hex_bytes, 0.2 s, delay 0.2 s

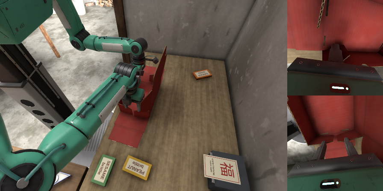R -69 551 377, 1 100 0, 95 -1 -32, 53. L -51 600 590, -7 98 -19, -31 -20 -93, 0. Base. Camera 633, -3 78 63, 100 3 0

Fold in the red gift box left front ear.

7FF7FC7FE8008008007F19167E670684D88F81BFFF800800800
